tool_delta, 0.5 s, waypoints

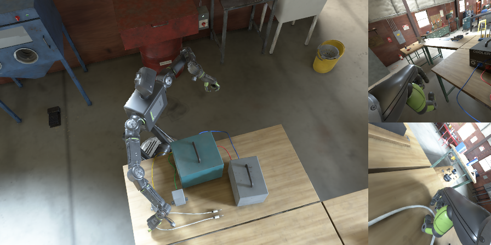R -318 2042 386, -10 99 10, -75 -1 -66, 15, tips 17 26 106, 17 69 108, 6 43 74, -10 40 66, -22 39 60. L 110 1702 1252, 20 91 -37, -96 26 12, 15, tips 17 -26 107, 17 -68 108, 6 -43 75, -10 -40 67, -21 -39 59. Base. Camera 2040, -5 86 51, 100 6 0

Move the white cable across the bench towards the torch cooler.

R500500503500500500498t500502500i500498500m500500500r500500500l500500500 L500500500t500500500i500500500m500500500r500500500l500500500 B500500500
